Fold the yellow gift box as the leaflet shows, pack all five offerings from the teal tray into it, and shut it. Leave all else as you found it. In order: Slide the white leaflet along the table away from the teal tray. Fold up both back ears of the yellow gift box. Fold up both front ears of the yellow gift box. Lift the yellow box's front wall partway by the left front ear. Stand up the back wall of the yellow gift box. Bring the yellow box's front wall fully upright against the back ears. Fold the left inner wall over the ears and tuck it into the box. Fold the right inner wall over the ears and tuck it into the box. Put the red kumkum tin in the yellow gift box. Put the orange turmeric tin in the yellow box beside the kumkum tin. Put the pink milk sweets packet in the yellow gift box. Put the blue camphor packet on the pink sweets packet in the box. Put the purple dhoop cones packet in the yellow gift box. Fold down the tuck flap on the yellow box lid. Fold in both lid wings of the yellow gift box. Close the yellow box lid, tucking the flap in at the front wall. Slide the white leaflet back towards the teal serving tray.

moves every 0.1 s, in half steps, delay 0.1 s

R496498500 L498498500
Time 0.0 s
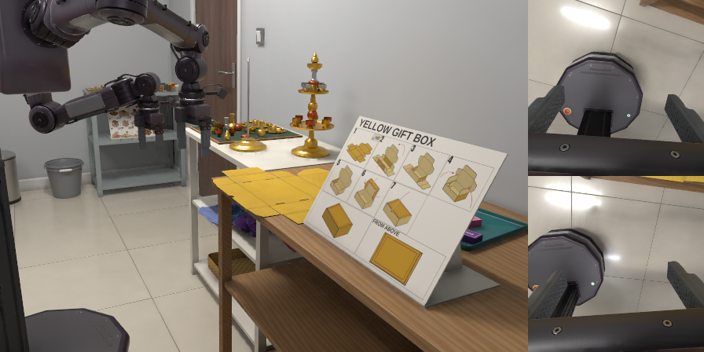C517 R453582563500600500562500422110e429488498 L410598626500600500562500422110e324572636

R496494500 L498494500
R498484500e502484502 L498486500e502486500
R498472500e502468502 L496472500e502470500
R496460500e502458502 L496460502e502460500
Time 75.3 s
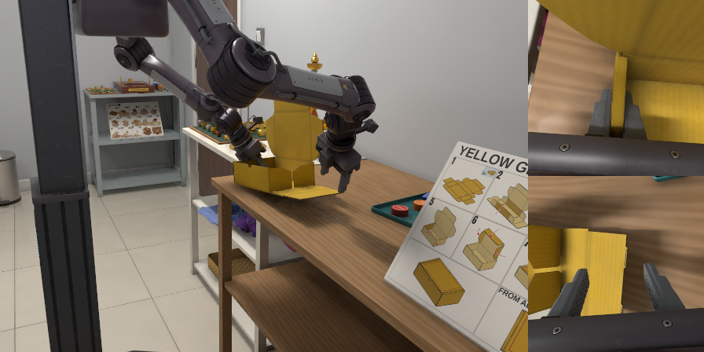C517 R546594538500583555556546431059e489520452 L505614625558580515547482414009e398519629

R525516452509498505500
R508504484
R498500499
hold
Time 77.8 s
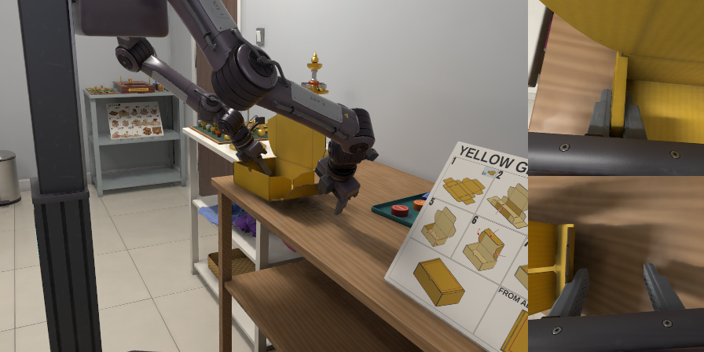C517 R543607542495579561556553436059e491522461 L504614625554581524548494413009e400520628

R490484517505498503500 L500502493509500505500
R484480526508498502500 L499502495507500504500
R478480536511496505500
R475480541512496507500
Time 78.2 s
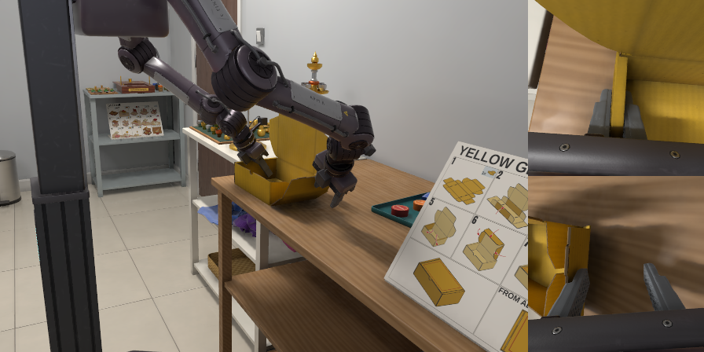C517 R541604547492575565555558440059e490523461 L505614624551581528548500412009e402521627

R473482544512496507500
R474484543509496505500
R474486543509496505500
R475490541
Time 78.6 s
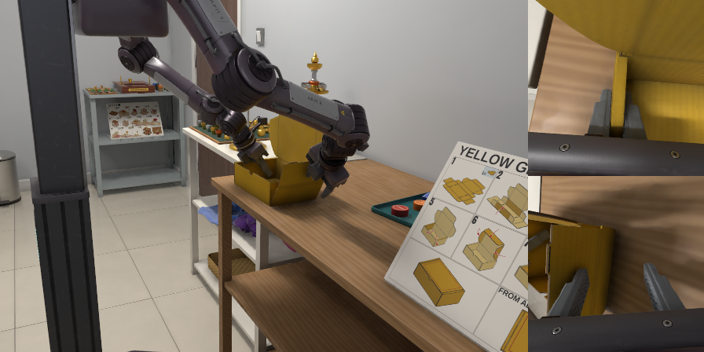C517 R536600557486569571554565447059e490524465 L505614624552581528548500412009e402521627

R475496541502498501500
R475498541
R475500541 L498502499
R473504540497502498500
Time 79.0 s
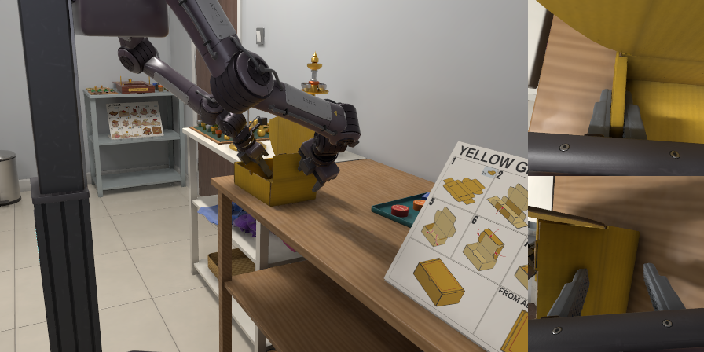C517 R530599566484568572554567449059e489526470 L505614624552581528548500412009e402521627

R474508538495502497500
R473512540491502495500
R476514539490504494500
R483510525
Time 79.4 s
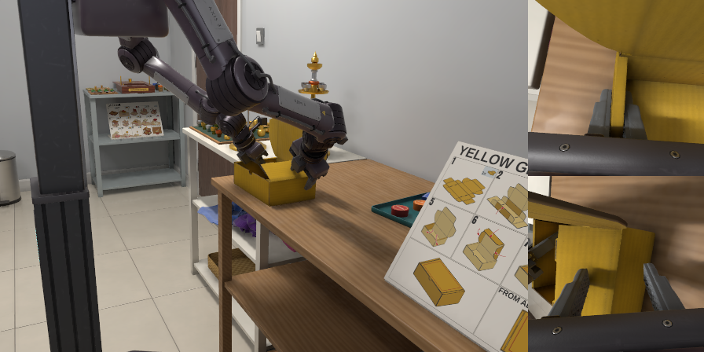C517 R526601574488571569555563445059e487527473 L505614625552581528548500412009e402521627

R492504509
hold
hold
R500508500487506490500
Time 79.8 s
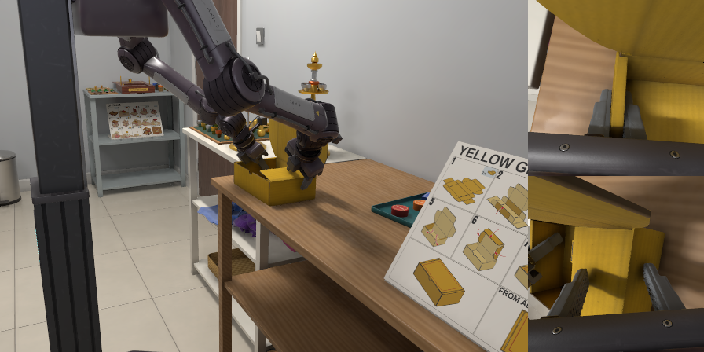C517 R524602576489573568555562443059e485528475 L505614625552581528548500412009e402521627

R501516503476510481500
R501518505475512475500
R504518505476512474500
R508514502480512471500
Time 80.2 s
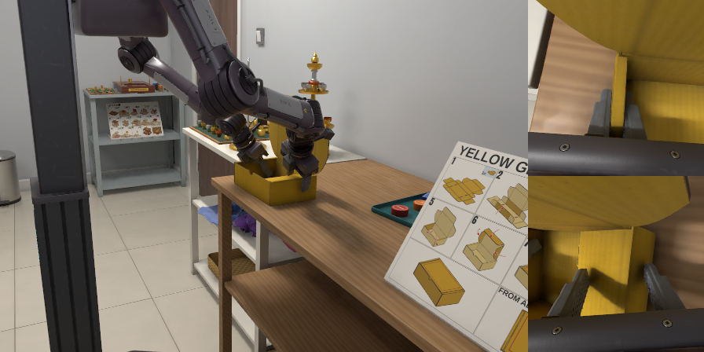C517 R525606577504583556557544431059e483530475 L505614625552581528548500412009e402521627

R513514501483514471500
R513514498484514469500
R515514495484514469500
R514514492483516471500
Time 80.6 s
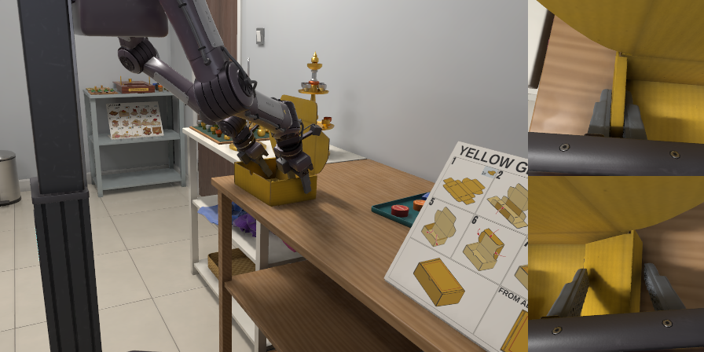C517 R527609578528586543557521421060e481531475 L505614625552581528548500412009e402521627

R515514491483518471500
R514510488481518474500
R514506485479520478500
R514504485478522479500
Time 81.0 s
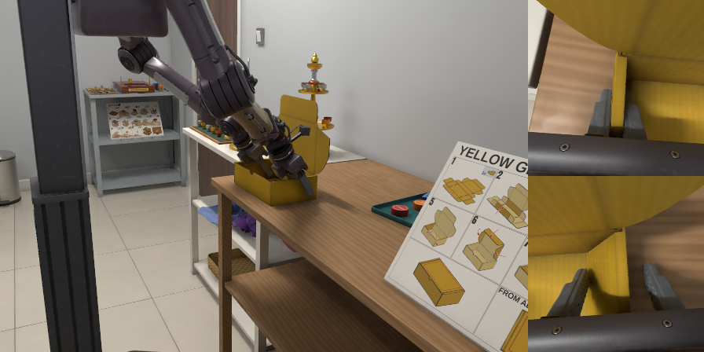C517 R530611576549583526549499413060e482530480 L505614624552581528548500412009e402521627

R513502487479520480500
R508498491487512487500
hold
R500500496
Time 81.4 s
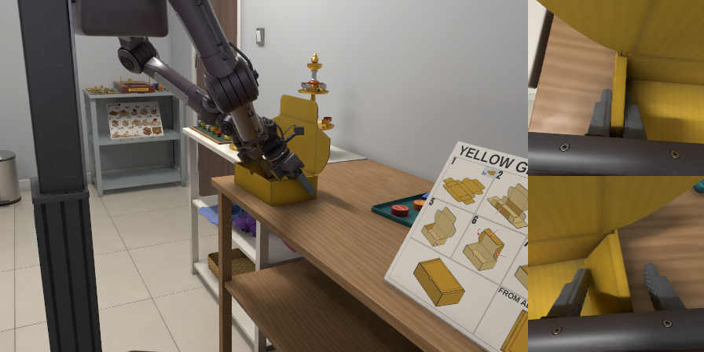C517 R532612574560579510537483409060e483529489 L505614624552581528548500412009e402521627

R500500496500500500460
R499500497500500500460
R499500497500500500460
hold
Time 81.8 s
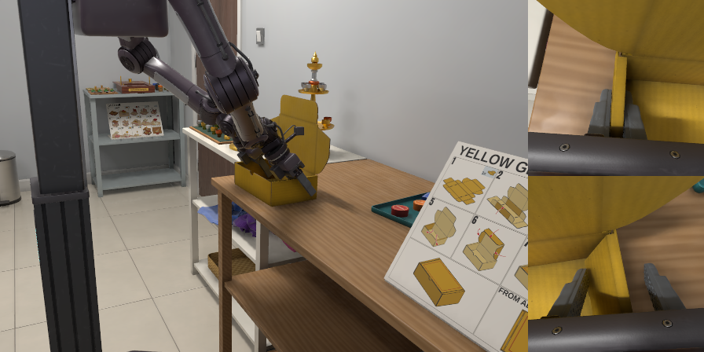C517 R532612574560579510537483409058e483529489 L505614624552581528548500412009e402521627

R502498497500502500465
hold
hold
hold
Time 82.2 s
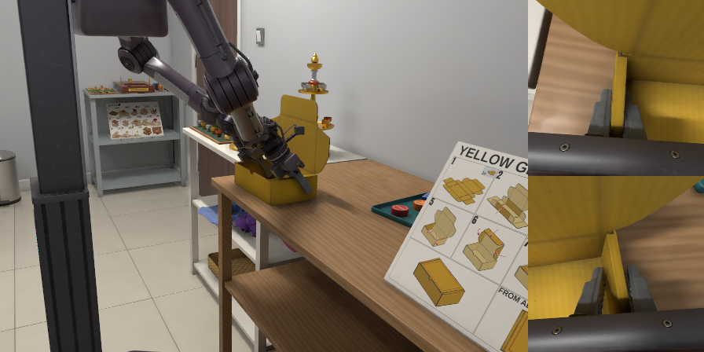C517 R532611574560579512538485409021e483529488 L505614624552581528548500412009e402521627

hold
R498500499497502498500
hold
hold
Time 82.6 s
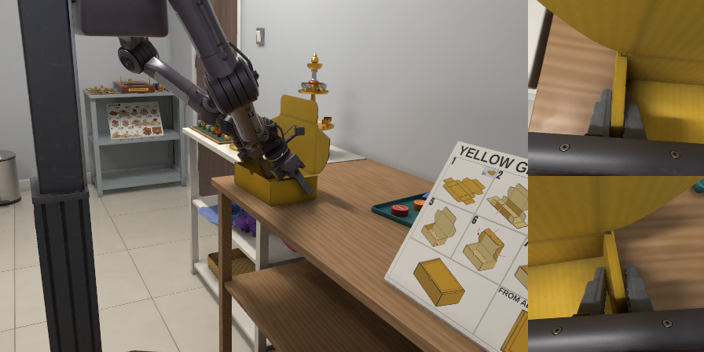C517 R532612574560579511538484409020e483529488 L505614624552581528548500412009e402521627

hold
R498510499
R498518499
R498528499
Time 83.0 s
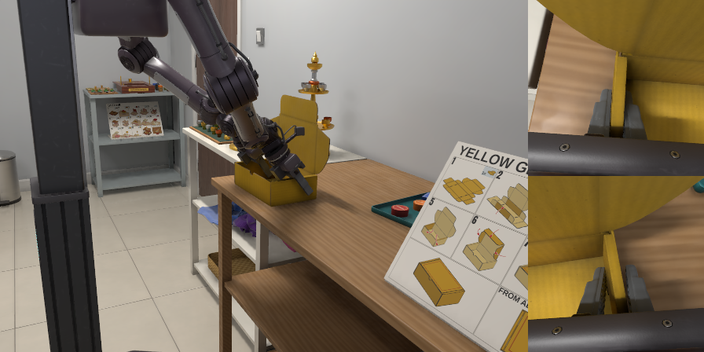C517 R532612574560579511538484409020e483529489 L505614624552581528548500412009e402521627

R498534499
R497538498
R497542498497504498508
R497548498
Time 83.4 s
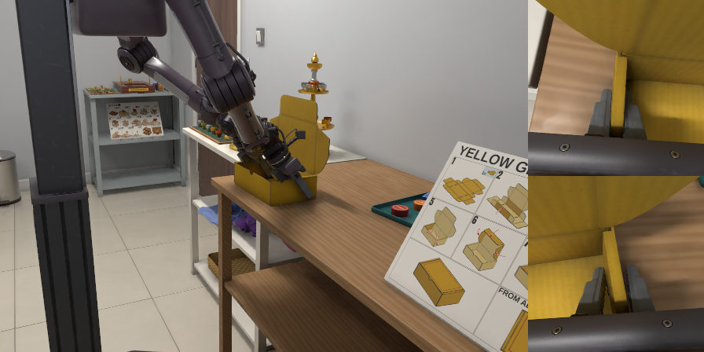C517 R532615574559580512539485409022e482529490 L505614624551581528548500412009e402521626

R497552498
R499552497
R503504502500500500500 L505504503500500500500
hold
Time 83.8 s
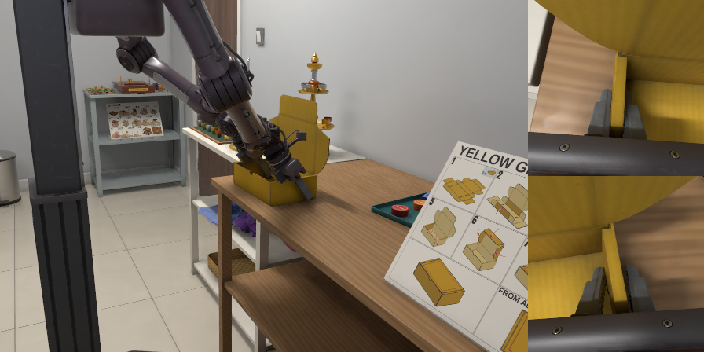C517 R532615574556582511539486409022e481529492 L504614624551581529549500413009e403521626

L502504504
R499506502
hold
R500504500502500497511 L498504499500500500523
R498502499506498494500
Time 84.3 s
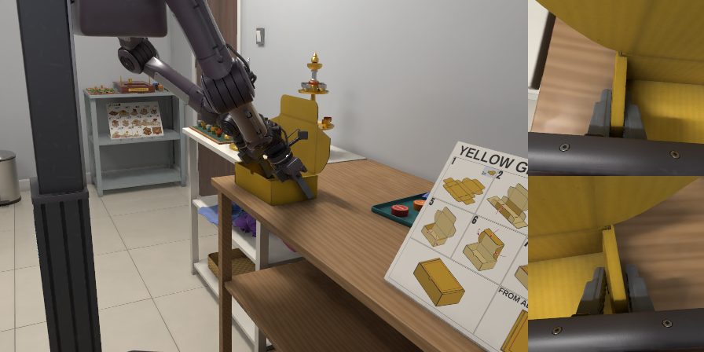C517 R533615575556582512540486409021e482530490 L505614625551581529549500413009e402521627

R496500500513494494500
R492502502520486503500
R490504501519482507500
R495506497512490503500
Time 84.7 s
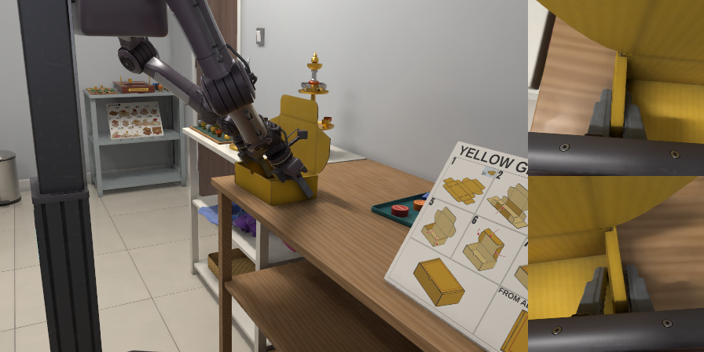C517 R532614576555581522544494411027e482530485 L505614625551581528549500413009e402521627

hold
hold
hold
L498502499
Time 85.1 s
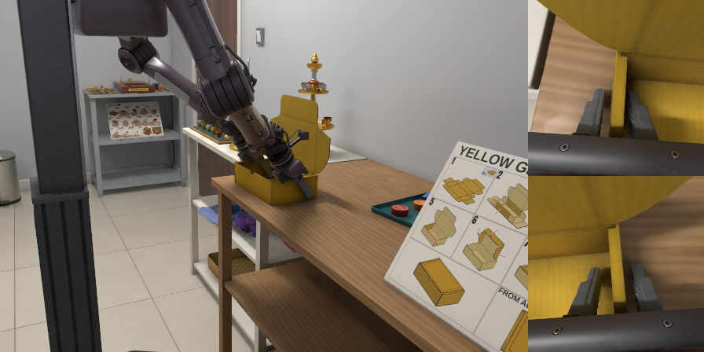C517 R531614576552581527548499412032e481530483 L505614625551581528549500413031e402521627

hold
hold
R500464493 L499460497
R498424492 L498422499
R495408492e517488457 L494406499
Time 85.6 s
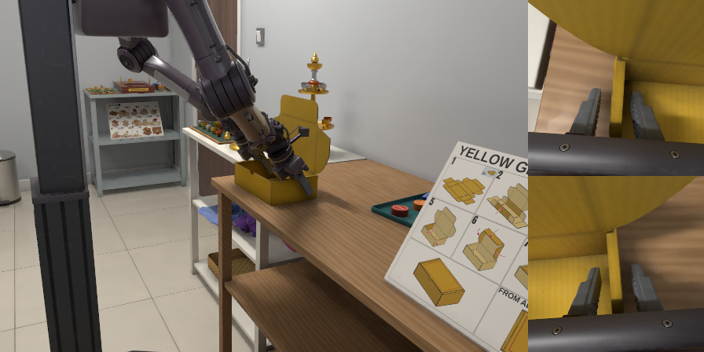C517 R532609576552581527548499412032e482530481 L505609625551581528549500413032e401521628

R490418482 L479418496500502500500
R484444457500500500500 L453446497499510502500
R474476431498502503500 L427476497500516504500e446454535
R469492413500504504500 L410490494500520504500
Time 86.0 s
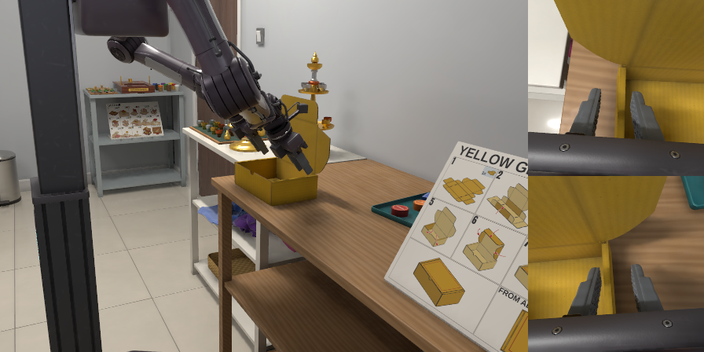C517 R529595569552581528548499412032e484528469 L498594625551582525544500410032e392514634

R466496409500504504500 L405494494498520503500
R467498408498502503500 L404496493498520503500
R467496407498502503500 L405496494500520504500
R467498407498504503500 L405496494500520504500
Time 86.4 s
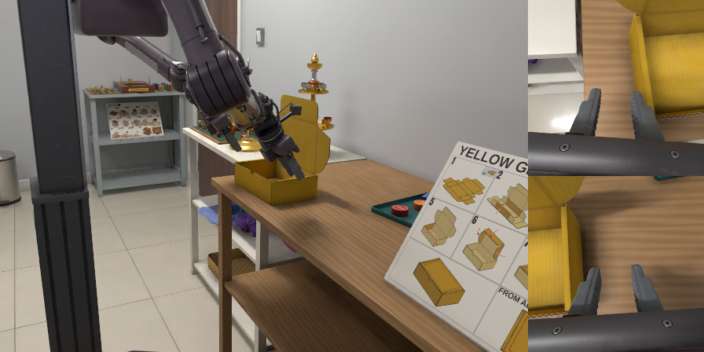C517 R522593549550583526546500411032e480525451 L477593624552584517530500405032e378500641

R469498416498504503500e491462434 L412496495498518503500
R482498449e498474461 L444498496499512502500
R494500482
hold
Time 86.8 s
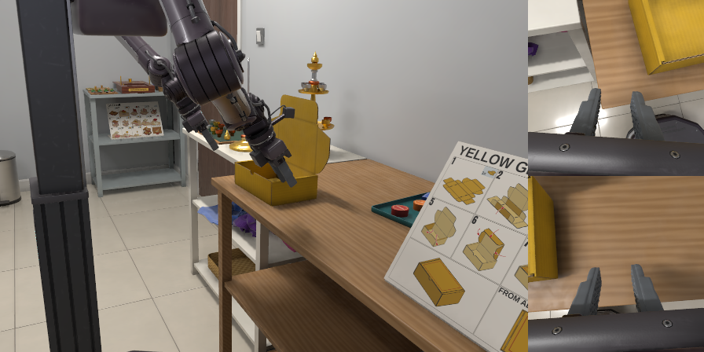C517 R516593535549584524545500410032e478517438 L462592623552585511519500402032e371487645

hold
hold
hold
R496498495 L496498495
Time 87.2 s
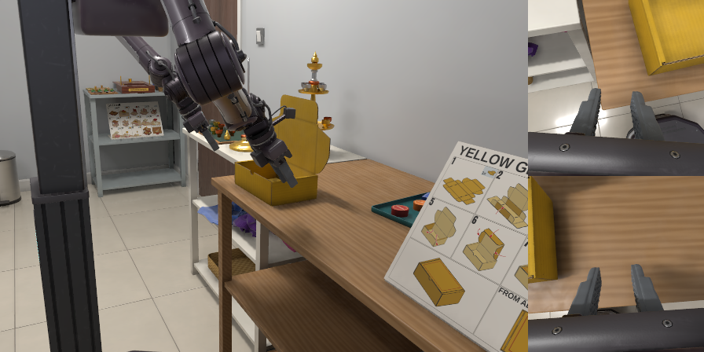C517 R517593536549584524544500410032e478518438 L462593623552585510520500402032e371487645

R497498493 L496498495
hold
hold
hold
B500499501
